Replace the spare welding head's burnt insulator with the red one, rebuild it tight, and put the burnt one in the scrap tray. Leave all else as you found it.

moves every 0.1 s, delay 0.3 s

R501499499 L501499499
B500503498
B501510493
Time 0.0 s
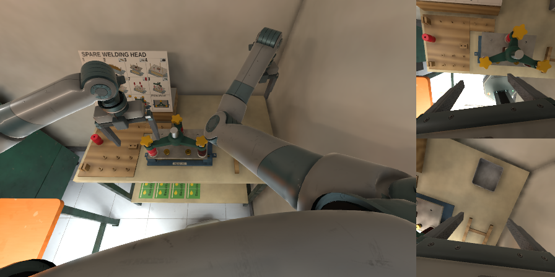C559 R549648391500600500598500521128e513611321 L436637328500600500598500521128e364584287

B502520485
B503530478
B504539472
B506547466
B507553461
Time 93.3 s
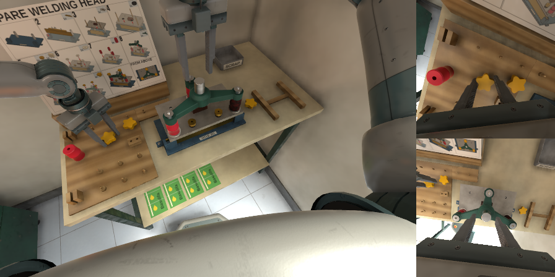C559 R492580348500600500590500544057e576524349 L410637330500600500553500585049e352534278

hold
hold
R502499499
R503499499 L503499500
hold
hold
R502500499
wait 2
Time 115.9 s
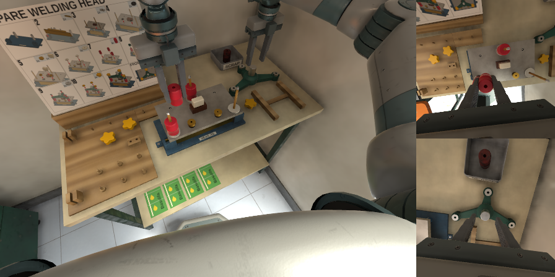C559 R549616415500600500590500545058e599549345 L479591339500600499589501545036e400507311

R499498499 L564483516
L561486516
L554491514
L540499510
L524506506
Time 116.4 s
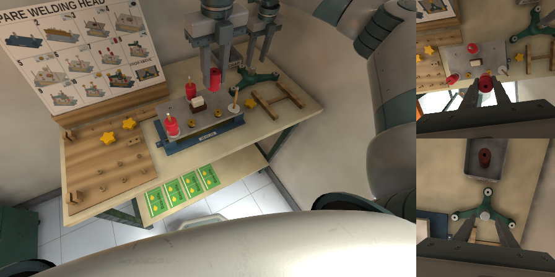C559 R549617415500600500590500544058e599550345 L506585347500600499589501545036e427505318

L511510502
L503510500
L500507499
hold
hold
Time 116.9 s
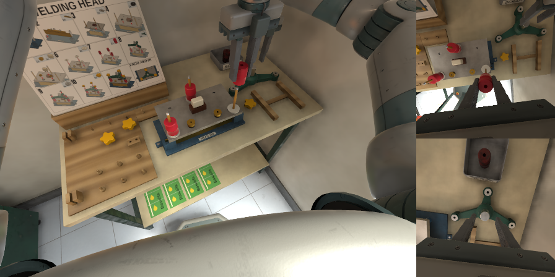C559 R549617415500600500590500544058e598550345 L522585351500600499589500545036e443508320

hold
hold
hold
hold
hold
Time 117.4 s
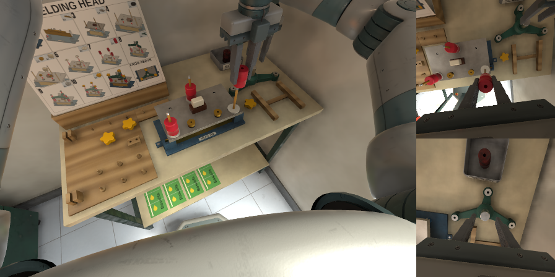C559 R549617415500600500590500544058e598550345 L523587351500600500589500545036e444510320

hold
R498498498 L498498498
R497498498
hold
L498499498
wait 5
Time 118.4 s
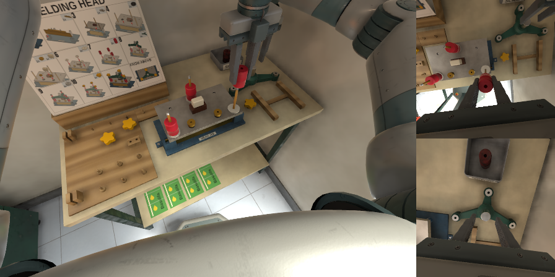C559 R548617415500600500590500544058e598550345 L522587351500600500589500545036e443510320

hold
L499500499
L499502500
L499504500
L499505501
L498505500e503503501
L499505499
L499505499
L499505498
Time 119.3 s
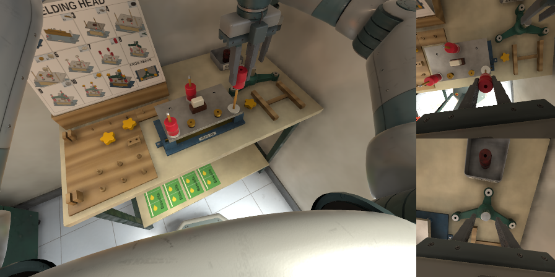C559 R548617415500600500590500544058e598550345 L522588352500600499589500545036e443511321

L499505499
L499506499
L499506499
L499506498
L499504498
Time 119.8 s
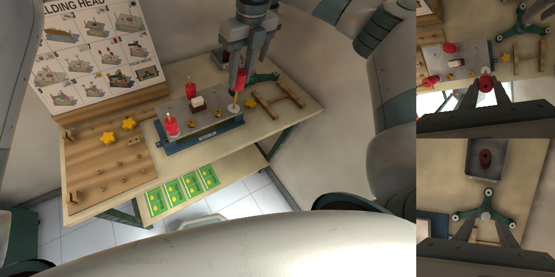C559 R548616415500600500590500544058e598550345 L522591352500600500589500545036e443511321

hold
hold
hold
L499509499
L499519499
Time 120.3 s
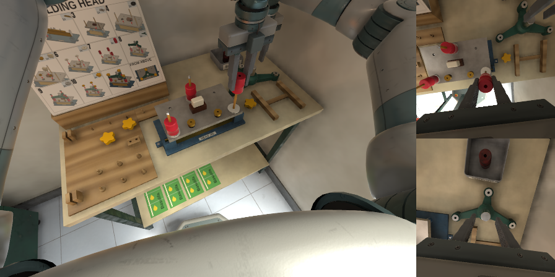C559 R548616415500600500590500544058e598550345 L522593352500600500589500545036e443512321

L499532498
L499537498
L499539498e505522507
L500535499
L500527499
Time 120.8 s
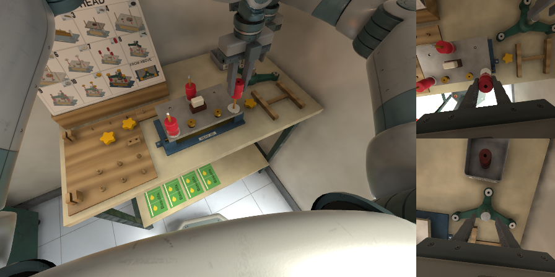C559 R548616415500600500590500544058e598550345 L522601352500600499589500545036e443516323

L500518498
hold
L498503499501500500525
hold
hold
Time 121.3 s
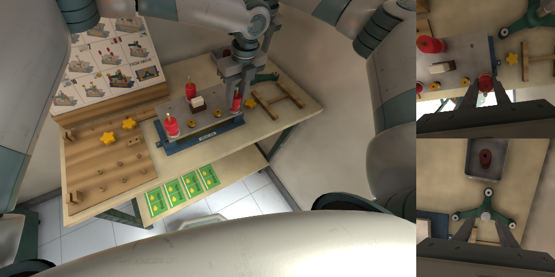C559 R548617415500600500590500544058e598550345 L522614352500600499589500545036e444523325

L499499499500500500500
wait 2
R499507499
R499516499
R499525499
R499528499
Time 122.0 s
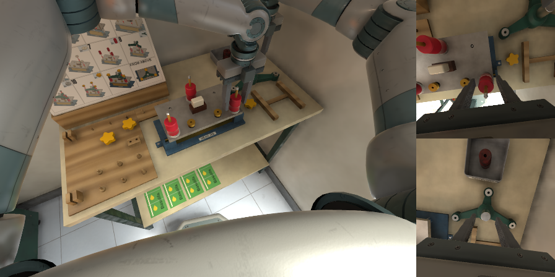C559 R548617415500600500590500544058e598550345 L522614352500600500589500545061e444524325

R499525498
R499518499
R499509499
hold
hold
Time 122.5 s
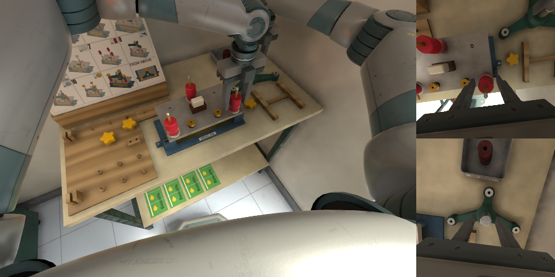C559 R548625415500600500590500544058e598555345 L522614352500600500589500545061e444524325

R499499498500500500460
R500499498500500500460
R500499499500500500460
R499498499500500500469
hold
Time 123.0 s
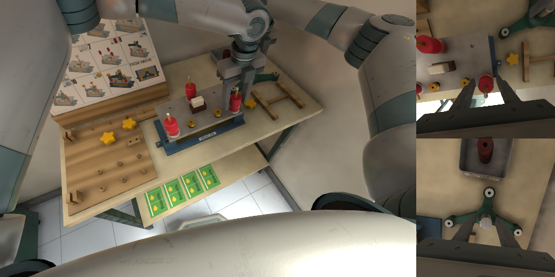C559 R548629415500600500590500544056e597556345 L522614352500600500589500545061e444524325

hold
L500489498
L499476498
R499495499 L499458499
R499491499 L499445499e499473492
R499484498 L498438499e500469490
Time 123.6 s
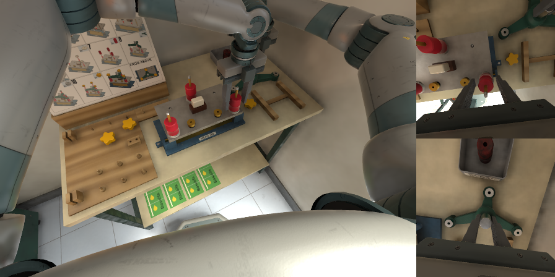C559 R548629415500600500590500544031e597556345 L522613352500600500589500545061e444523325

R499474498 L495439497500499500500e498469489
R497464495 L484454494500496500500
R494458492e499479502 L471472491500492500500
R489453487 L456494489500487500500
R484453483 L445507488500484500500
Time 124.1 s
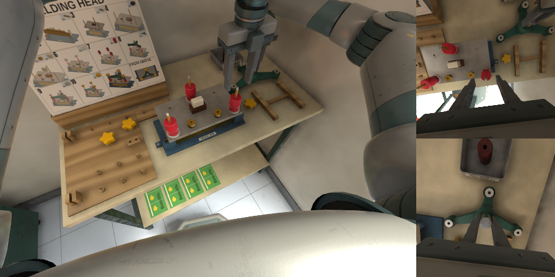C559 R548625414500600500590500544031e597555344 L521590352500600500589500545061e443511320

R481456478 L438515486500482500500e445499493
R479461474 L436517486499481500500e444500491
R477466471 L436518485499481500500e445501488
R475469469 L436518485499481500500e445503486
R473473468 L436519485500481500500e446504484
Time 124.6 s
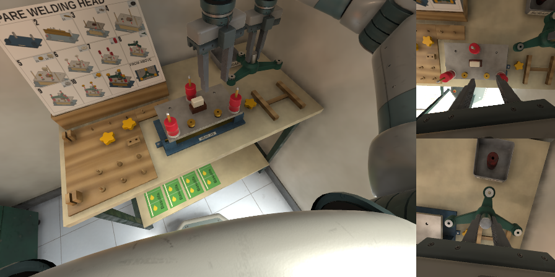C559 R543608409500600500590500544031e599546344 L501589348500600501578499563061e425506317

R471476466 L436518485500481500500
R471477466 L436519485500481501500
R471478465 L436519485500482501500
R471478465 L437520486499482501500
R472478465 L437520486500482500500e452511474
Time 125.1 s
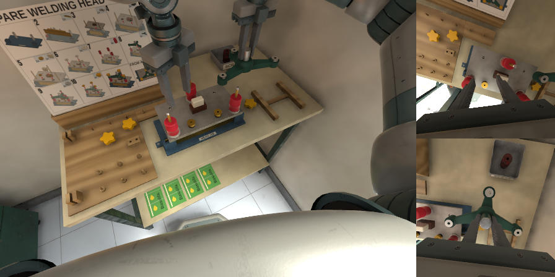C559 R534598397500600500590500544031e600541344 L477597343501600500560499580061e401506310

R471478466 L437521486500481500500e453512472
R471478465 L436521486500481500500e454512469
R471479465e482487505 L437521486500481500500
R472479465e483486504 L437521485500481500500
R472478466e482486504 L437520486500482501500
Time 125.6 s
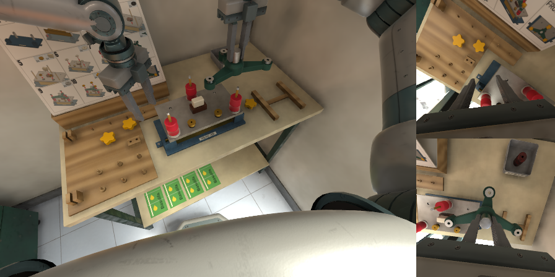C559 R521590382500600500590500544031e597537345 L448607337500600500533500594061e379509299

R472478466e479487505 L438521486500482501500
R472479466e477487505 L443522487500483501500
R472479465e477486504 L450524488500485500500e469527471
R472479465e476486504 L465523491500489500500e477531480
R473479466e475485503 L479520494500493501500e485527490
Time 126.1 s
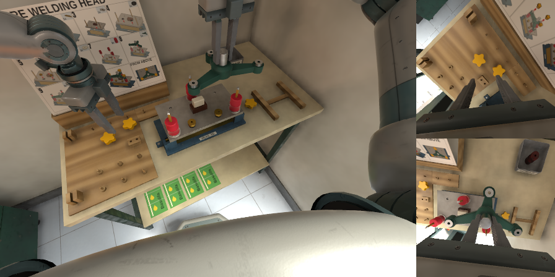C559 R509582368500600500590500544031e591532346 L422616331501600500506500600061e361516284

R474481468500500500500e475486503 L491515497500497501500
R478486471e478488502 L497511498
R482493476e482493502 L500507499
R487500482e487498502
R492504488
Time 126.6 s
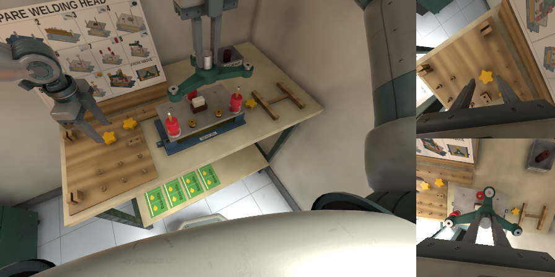C559 R497576354500600500590500544031e582526348 L410625329500600500493500600061e351526275

R497504494
R499503497
R501502498
R501500498
hold
